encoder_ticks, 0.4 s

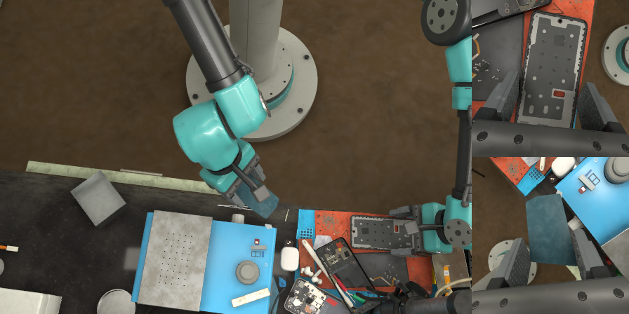R joints -17 47 89 -3 30 145, 715 -41 935, 23 37 -90, 80 -60 -4, 56. L joints 10 67 49 18 70 69, 778 293 789, -3 -60 -80, -100 6 -1, 74. Camera 969 -54 1838, -33 -1 -94, 0 100 0
1855,2581,3062,2011,2394,3696,56,2166,2809,2606,2247,2842,2834,74

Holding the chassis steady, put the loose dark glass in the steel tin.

1926,2534,3089,1972,2453,3686,52,2166,2810,2605,2247,2843,2834,71
